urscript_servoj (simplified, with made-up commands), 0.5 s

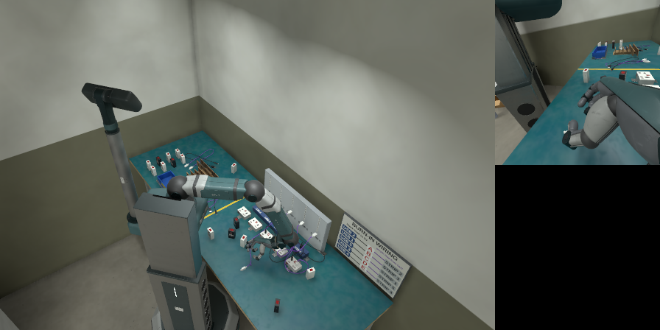R joints 85 79 75 85 -117, 55 -338 107, -59 48 -65, 64 77 -1, 19, tips 17 23 106, 17 70 108, 6 44 74. Torso joints 819. Base. Camera -990 -551 1617, 74 17 -65, 23 -97 1
servoj([1.4759, 1.3717, 1.3011, 1.4853, -2.0395])
rq_move(205)
set_thumb([0.017, 0.023, 0.106])
set_index([0.017, 0.070, 0.108])
set_middle([0.006, 0.044, 0.074])
set_torso([0.819])
set_base([0.000, 0.000, 0.0000])

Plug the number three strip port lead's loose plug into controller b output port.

servoj([1.4684, 1.5855, 1.0829, 1.5026, -2.0417])
set_index([0.017, 0.071, 0.108])
set_base([0.000, 0.000, 0.0003])
